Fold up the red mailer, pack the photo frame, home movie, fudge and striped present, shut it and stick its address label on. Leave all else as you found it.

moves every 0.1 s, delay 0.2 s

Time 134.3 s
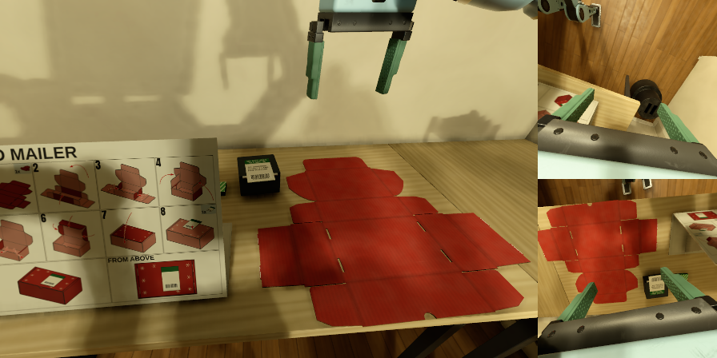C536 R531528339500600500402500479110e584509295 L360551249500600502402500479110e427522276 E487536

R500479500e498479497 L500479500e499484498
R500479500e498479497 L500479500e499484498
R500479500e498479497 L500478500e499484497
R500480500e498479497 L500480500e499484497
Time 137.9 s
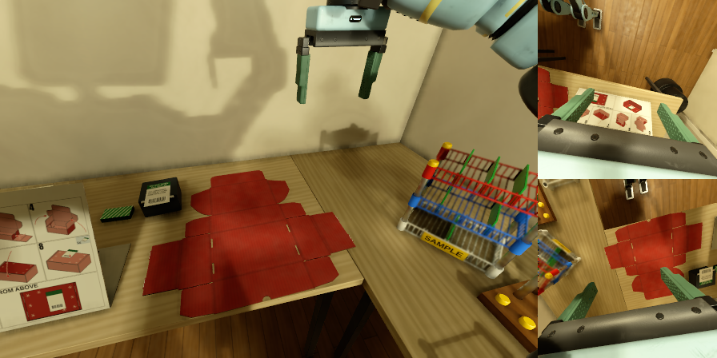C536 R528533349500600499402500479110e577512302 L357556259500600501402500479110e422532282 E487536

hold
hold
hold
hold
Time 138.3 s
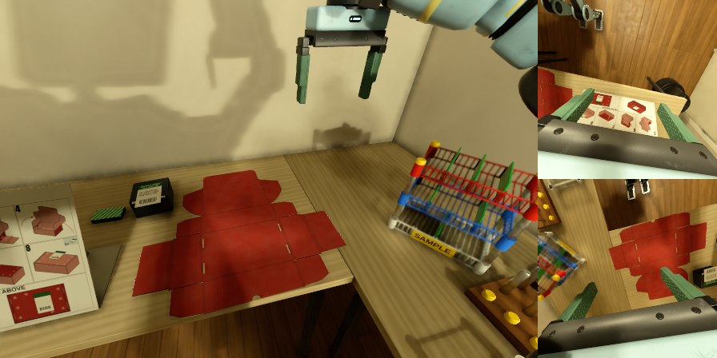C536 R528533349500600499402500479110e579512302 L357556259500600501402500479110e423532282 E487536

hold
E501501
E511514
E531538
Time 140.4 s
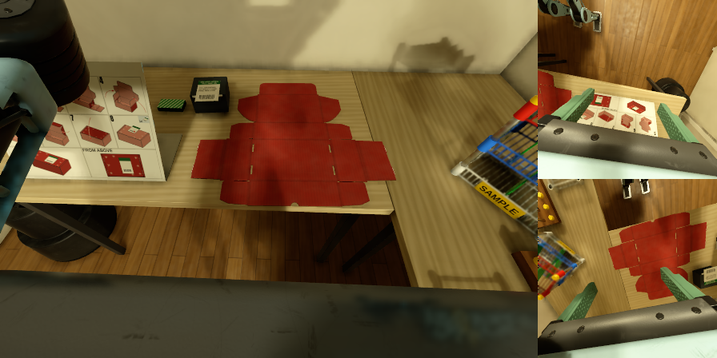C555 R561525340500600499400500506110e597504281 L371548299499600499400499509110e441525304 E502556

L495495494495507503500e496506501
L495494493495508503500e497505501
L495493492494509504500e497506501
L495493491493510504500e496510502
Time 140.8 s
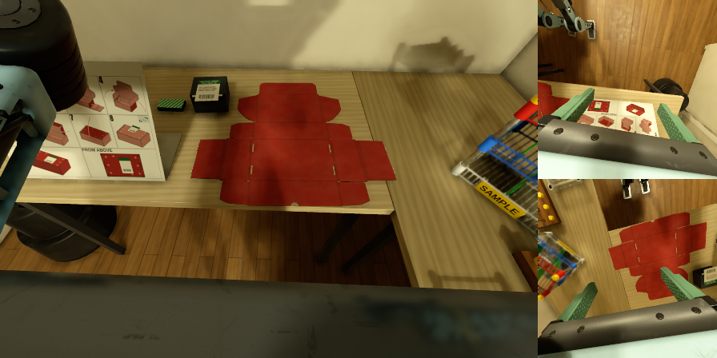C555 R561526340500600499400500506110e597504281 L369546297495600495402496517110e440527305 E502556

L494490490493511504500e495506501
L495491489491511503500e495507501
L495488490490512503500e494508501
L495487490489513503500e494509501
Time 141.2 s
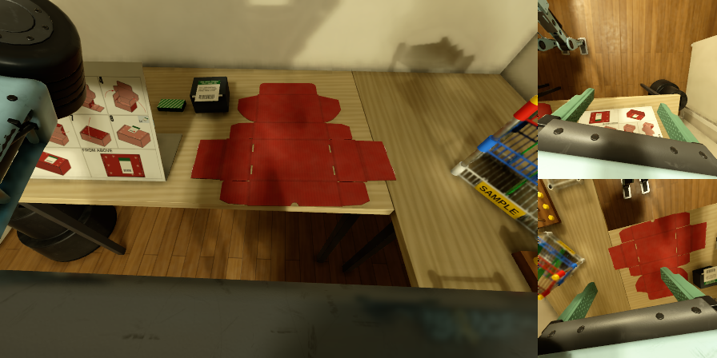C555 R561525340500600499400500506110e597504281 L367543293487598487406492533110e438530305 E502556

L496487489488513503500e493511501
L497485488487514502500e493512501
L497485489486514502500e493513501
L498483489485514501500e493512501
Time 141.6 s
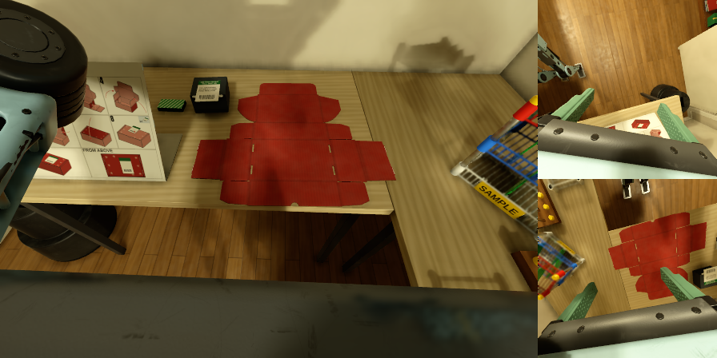C555 R561526340500600499400500506110e597504281 L365537289479594474414495551110e436534306 E502556

L500481490483515500500e493513500
L502480490482515499500e493514500
L504480491481514499500e493515500
L506480493479514498500e492517499
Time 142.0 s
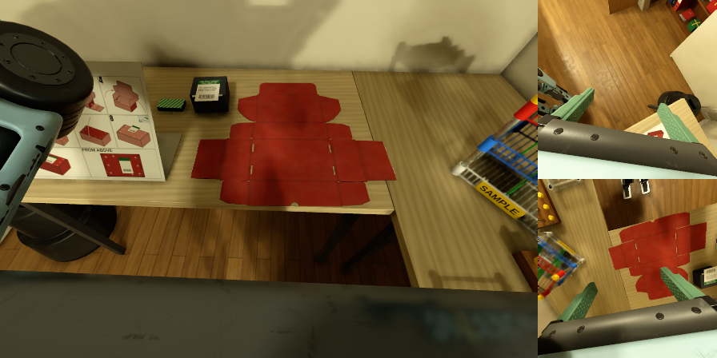C555 R561525340500600499400500506110e597504281 L364529284469586459428507569110e432539306 E502556

L507478494478513496500e491515498
L509479496478512495500e492515498
L512479497477511494500e492517498
L514478499476510493500e491516498
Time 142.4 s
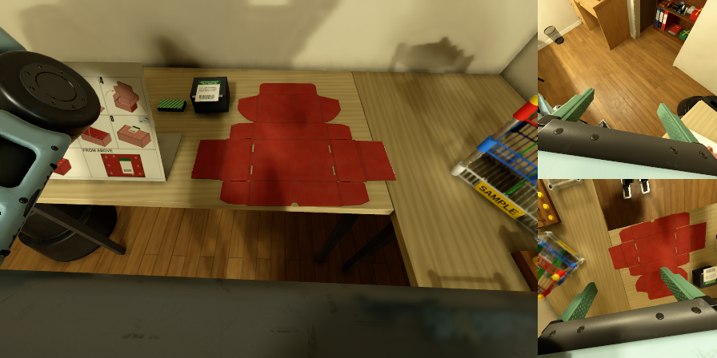C555 R561525340500600500400500506110e597504281 L366520280460571442445532577110e429546306 E502556

L516479501475509492500e491517497
L518481503474507491500e491518496
L521482505474505490500e491517496
L524484507474503489500e490518495
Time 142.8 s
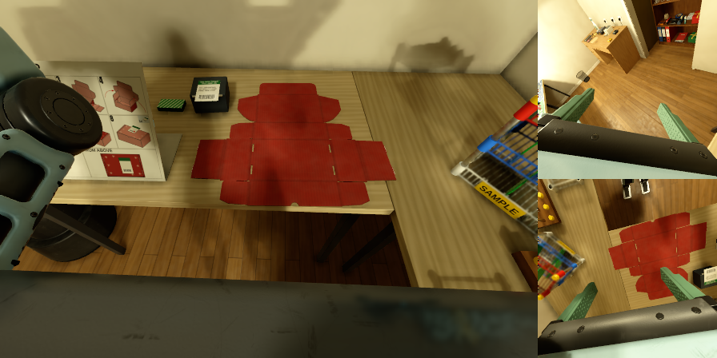C555 R561525340500600499400500506110e597504281 L372511280455551426461563567110e425553305 E502556

L526485509474501489500e489517495
L528487510474499488500e489517494
L530490511474496488500e488518493
L532493511475492489500e485517491
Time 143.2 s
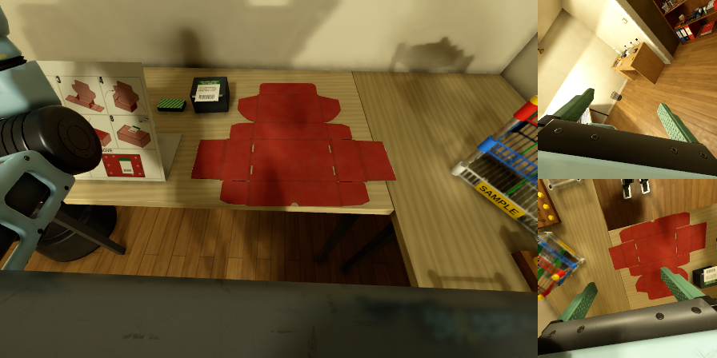C555 R561525340500600499400500506110e597504281 L381504282456528415474587542110e421560303 E502556

L536497511477487490500e482518489
L540500511479482491500e478517487
L546505510481476496500e472516485
L554510506487470504500e465512482
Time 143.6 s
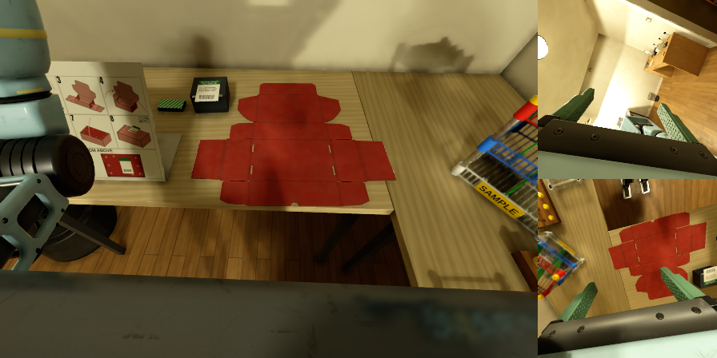C555 R561525340500600499400500506110e597504281 L397500287468496405490599499110e415568299 E502556

L558515501496468513500e463503482
L558519496504471520500e465493485
L557523493510475526500e469486488
L555527491513478529500e474481492
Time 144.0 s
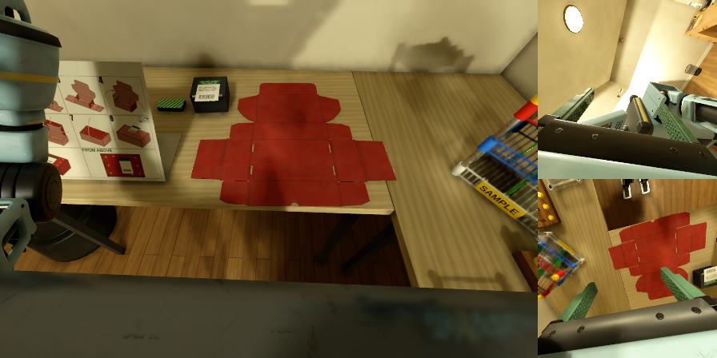C555 R561525340500600499400500506110e597504281 L417503289502476403493597476110e401573292 E502556

L552531490516481531500e478477494
L546536491518484531500e481475496
L539540493519485529500e483474496
L532543496520486528500e484474495
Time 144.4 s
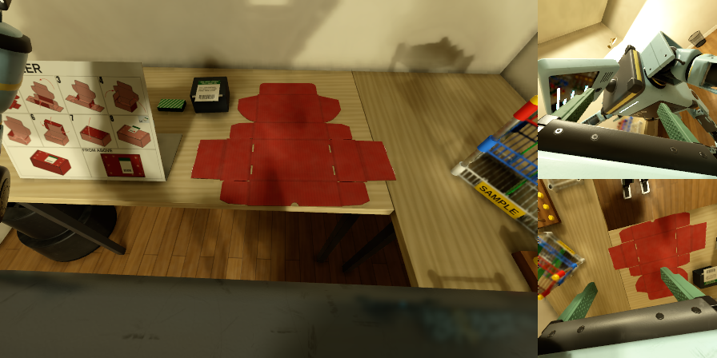C555 R561525340500600499400500506110e597504281 L444516285544506410458590486110e390566288 E502556

L524544498521487526500e487474495
L515544501521488524500e488475495
L508542505521489522500e488476494
L502539508521490520500e489477493
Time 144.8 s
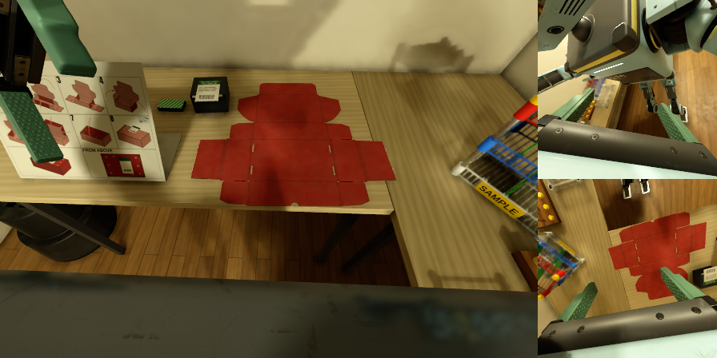C555 R561525340500600499400500506110e597504281 L458535283548551429427568499110e383556287 E502556

L498535509521492518500e490479493
L494533510520493516500e490481492
L491529512518493514500e490483491
L488524512518494513500e491485491
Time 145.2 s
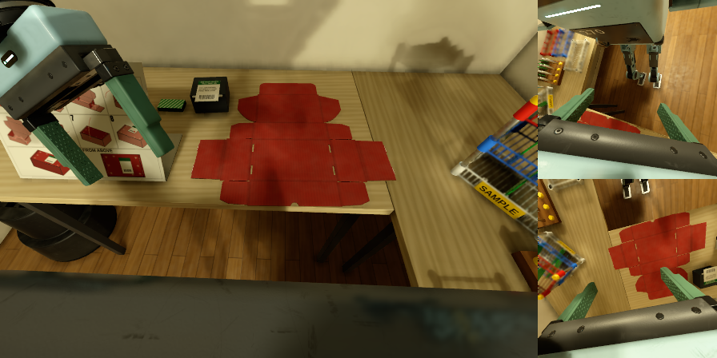C555 R561525340500600499400500506110e597504281 L460550285538580453411545504110e378546284 E502556

L487521511517496511500e493486491
L487517511516497510500e492488491
L487515510514497509500e492489491
L488513509513498507500e493491491
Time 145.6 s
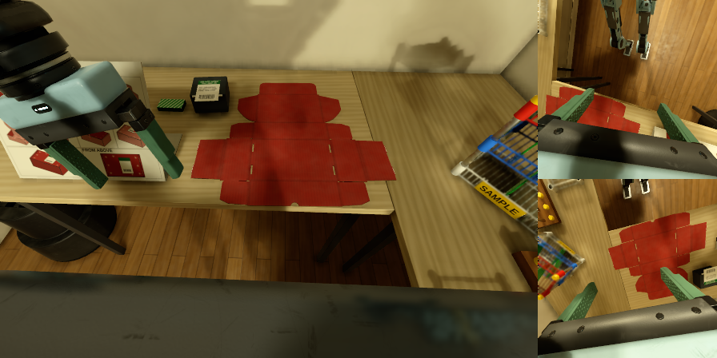C555 R561525340500600499400500506110e597504281 L456564290521596484403523505110e374539280 E502556

R500500500 L489509508512499506500e494492492
L490507507511499506500e494493493
L491506507510499505500e496494494
L492505506509499504500e497494494
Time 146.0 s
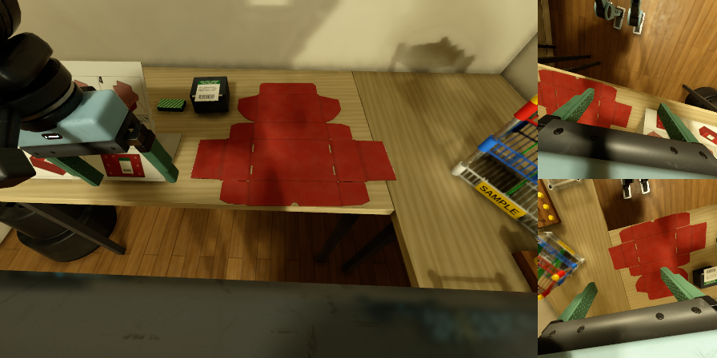C555 R561525340500600499400500506110e597504281 L451569294512599503401512506110e371535276 E502556

L493504504508500503500e496494493
L494503503506500503500
L495503503505500502500
L496502502504500502500
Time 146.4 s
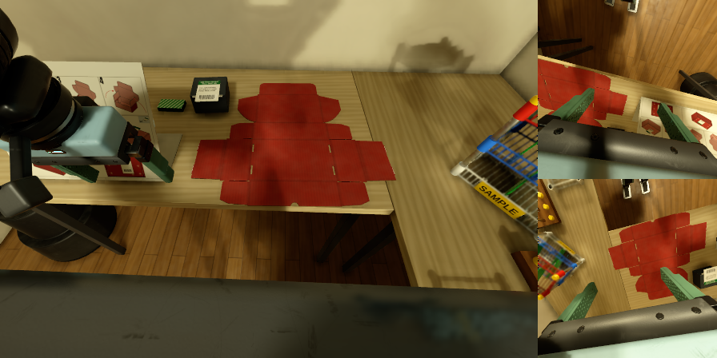C555 R561526340500600499400500506110e597504281 L447572298504598519400503506110e369533274 E502556

L497501501
L499500501501500501500e499496499
L500500501501500500500
hold
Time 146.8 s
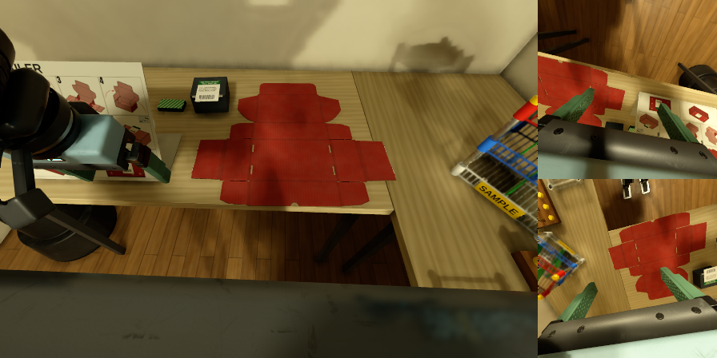C555 R561526340500600499400500506110e597504281 L445573298502597525400500506110e369533273 E502556

hold
hold
R503525510502500500460e508502497 L504513520500500500460
R506549520504500500460e514507496 L507526541501500500460
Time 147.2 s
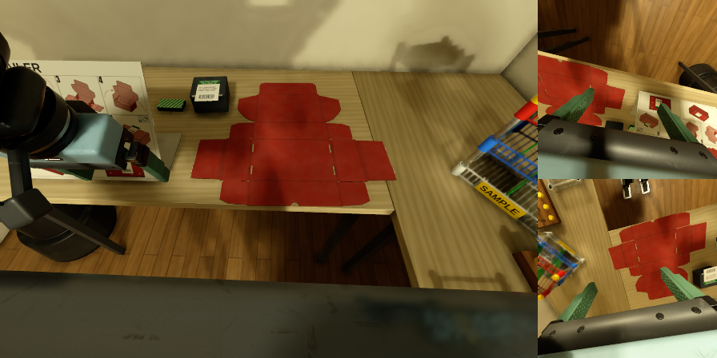C555 R561525340500600499400500506110e597504281 L445572298502597526400500506110e368531272 E502556

R509559525505499500460e515517501 L509532550501500500460
R509558524505499500460e514525504 L509531550501500500460
R507557522505500500460e510526506 L509531549501500501460
R507557522505500500460e507529508 L509531548501499500460
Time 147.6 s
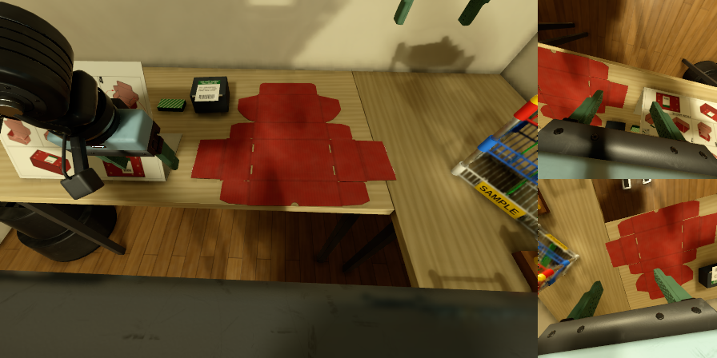C555 R563542347500600504400500505082e601508280 L448582312502596526400500506074e372536278 E502556

R508557523505500500460 L509531549501499500460
R508557523505500500462 L509531549501500500469
R508557523506499500500 L509531549
R508557523506499500500 L509531549502500500500
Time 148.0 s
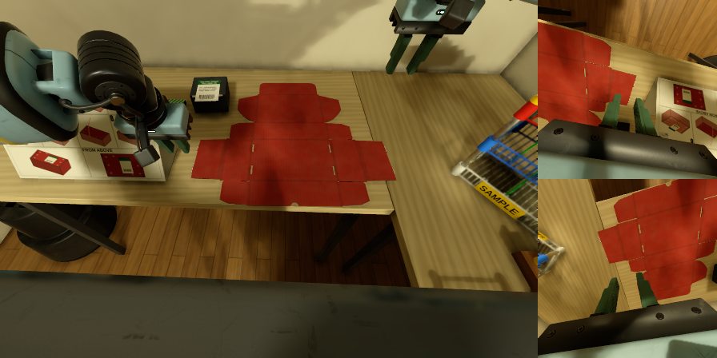C555 R566568356500599511400500505024e605521283 L452595334501596527400500505017e381542287 E502556

R508557523505500500500 L509531549
R507557523505500500500 L509530548
R507557523506500499500 L509530549
R507555522505500499500 L509530548501499500500
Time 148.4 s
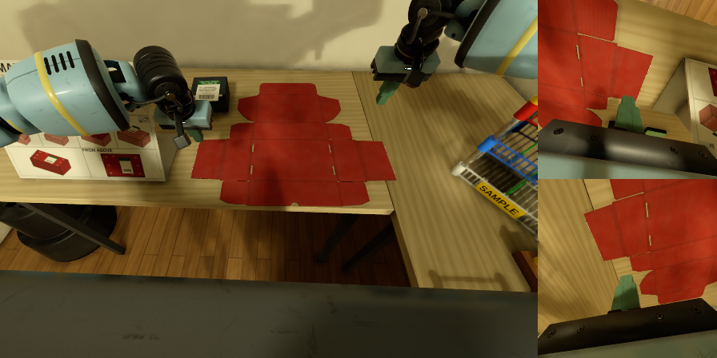C555 R570593366500598519400500504000e604534287 L457609355501596528400500505000e393549295 E502556

R507550520505499500500 L508527542
R506544518505499500500 L507524537502500500500
R505534514504500500500 L506518531
R502518508 L504510517
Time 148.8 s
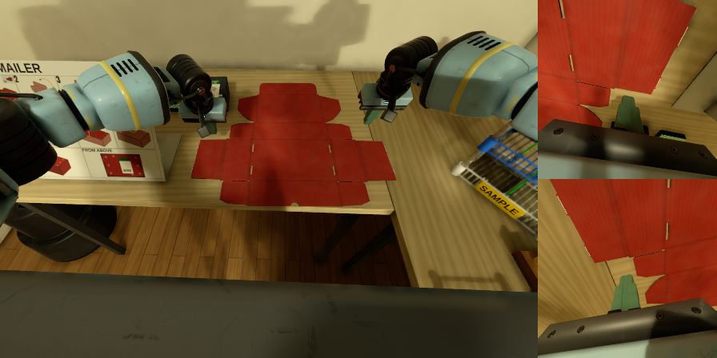C555 R573615374501597525400500504000e598547290 L461621373501596528400500504000e411556301 E502556

hold
hold
L500500500
hold
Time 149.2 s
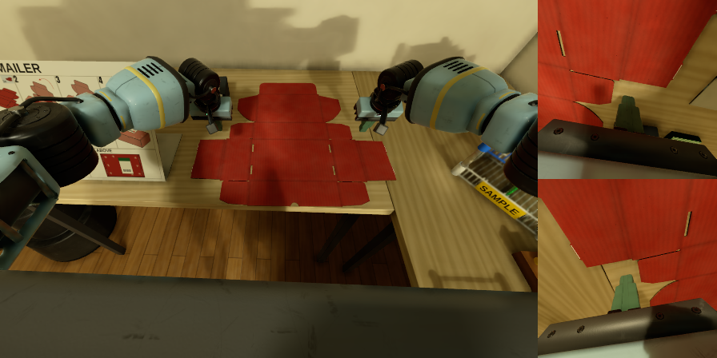C555 R575627379501596529400500504000e593554291 L463627383501596529400500504000e421559303 E502556

hold
R500500500 L500500500
hold
hold
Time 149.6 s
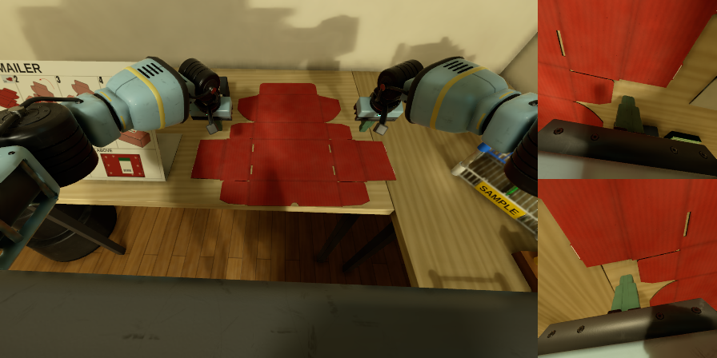C555 R575627379501596529400500504000e594554291 L463627383501596529400500504000e421559303 E502556

R499509502 L504507499
R498518502 L507514497
R498518501 L505515498
R500512501 L501509500
R500509501 L500508500
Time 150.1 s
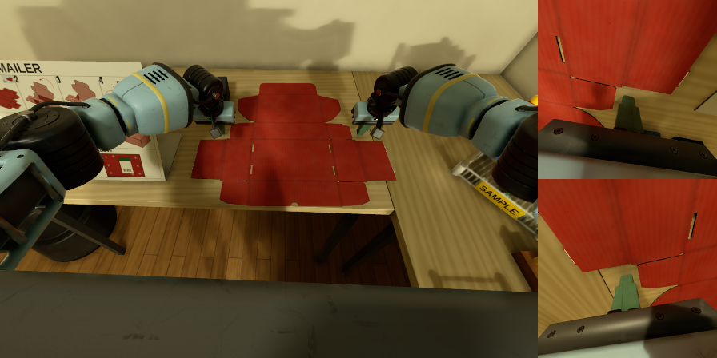C555 R574631380501596529400500504000e591556292 L465630382502596529400500504000e423561303 E502556

R500509500 L500508500
L500505500
hold
hold
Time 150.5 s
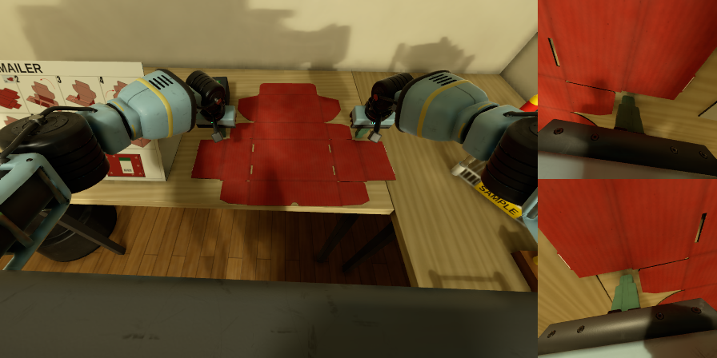C555 R574635381501595530400500504000e589559293 L465634383502595530400500504000e424563303 E502556

R499504494 L500503493
R498502486499500500500 L499503486499500501500
R497502477497500500500 L497503479497500501500
R495502472496500500500e521490492 L495503474496500500500
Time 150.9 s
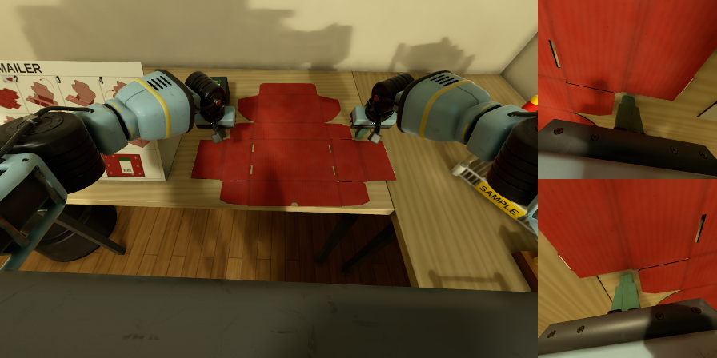C555 R574634379501595530400500504000e591558291 L465633381501595530400500504000e423562302 E502556

R494503470496500500500 L494503473496501500500
R494503472496501500500 L494503475496501500500
R495503473496501500500 L494503475496500500500
R494503472495500500500 L494504474496500500500
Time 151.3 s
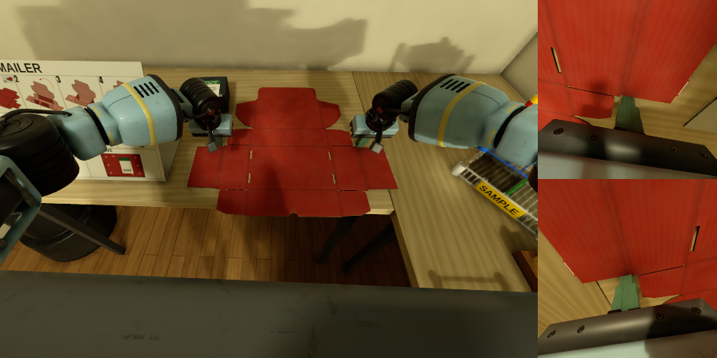C555 R572634368501596526400500504000e600554288 L463633371501596526400500505000e413562301 E502556

R494503471495500500500 L494504474495501500500
R494503472496501501500 L494504474495501500500
R494503472496501500500 L494504474495501501500
R495503474496500500500 L494504475495501501500
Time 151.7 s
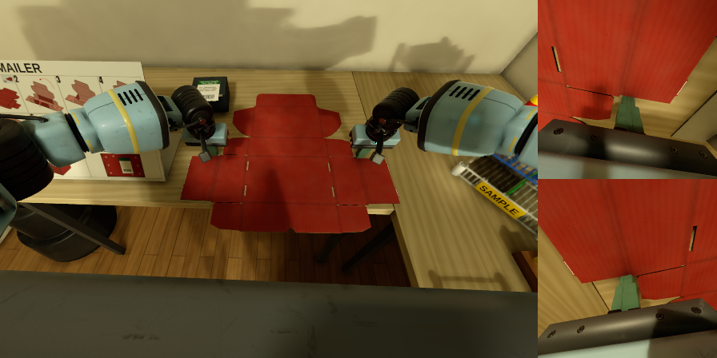C555 R569634357501598521400500505000e606552285 L460633361502597522400501505000e405561298 E502556

R496503483 L496504484
L498504493
R500503499
hold
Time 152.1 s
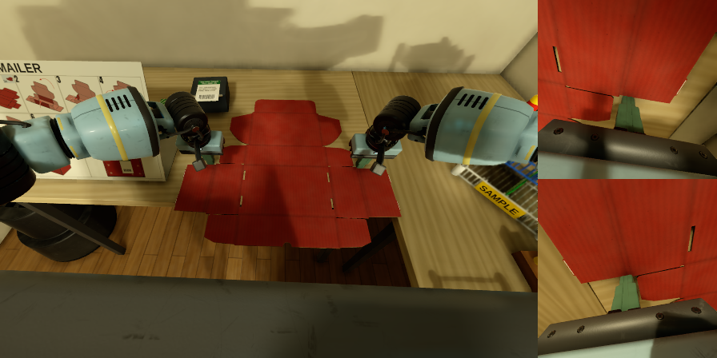C555 R567634348501598518400500505000e611550282 L458634354501598519400500506000e399561296 E502556

R501502501499501500500 L500502499
R502494505496502502500 L500492500
R503485508494505504500 L502481499499499500500
R504484509493512509500 L514482485e499489501
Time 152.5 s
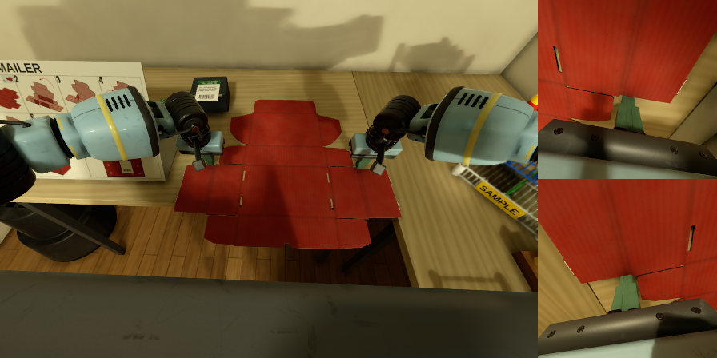C555 R567634348501599516400500506000e610550282 L458633353501598518400500506000e399561296 E502556

R505492506492518514500 L527494466e501495501
R505497505492520517500 L532501457
R505498505491521517500 L532502456499500500500
R505496506491521516500 L532501457
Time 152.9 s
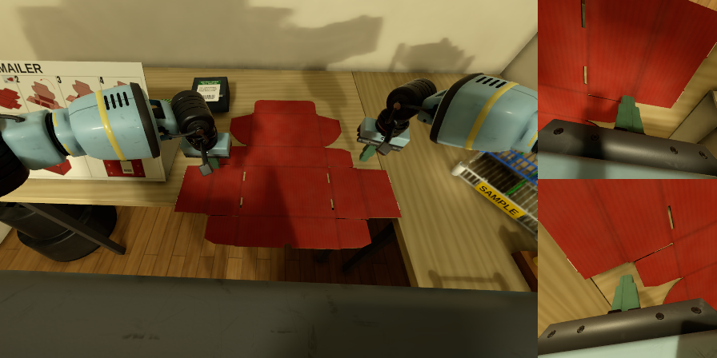C555 R569630351487599506405486527000e610551282 L466628343501598517400500506000e399558296 E502556

R505496505491521516500 L532501457
R505496506492521517500 L533501456
R505497506491521517500 L533501456499500500500
R501502505489519516500 L532502458
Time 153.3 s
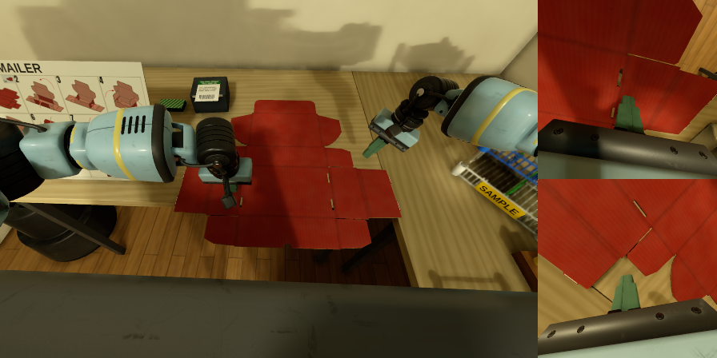C555 R571628353466594501422471555000e611555281 L478628326501599517400500506000e403560298 E502556

R495506504487518516500 L528504462
R493508503487518517500 L517510477
R494508504487518517500 L505516492
R494508504487517517500 L500516499
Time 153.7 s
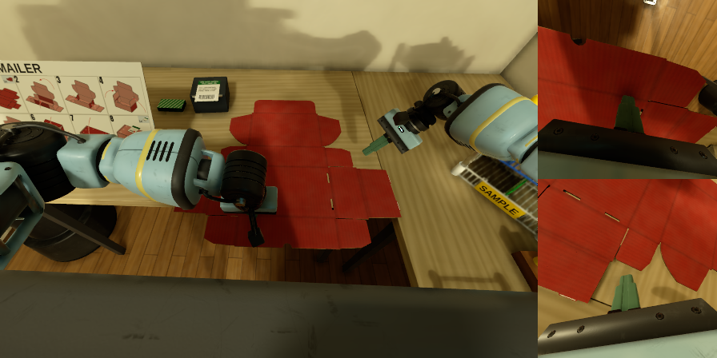C555 R571629356441581501455466583000e608561281 L492630306501599516400500506000e413564300 E502556

R494507504487516515500 L500513500
R497505502492510509500 L500509500
hold
R500500501
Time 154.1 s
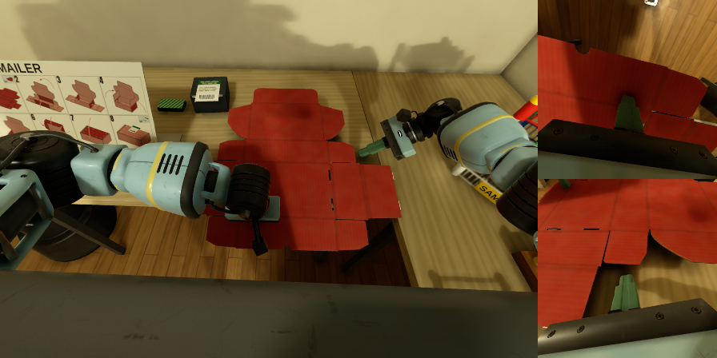C555 R569632358424565504484476596000e600569284 L492636305501599516400500505000e415568299 E502556

R500500501500500500500
hold
R500500500
hold
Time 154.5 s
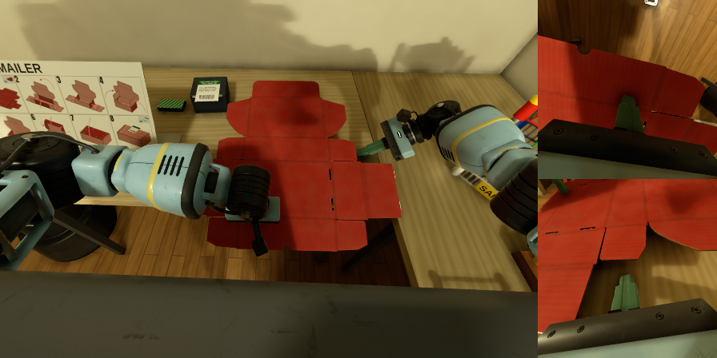C555 R569632358423564504486477596000e599570284 L492636305501599516400500505000e415568299 E502556

hold
R490500501
R481500501500499500500
R477501501
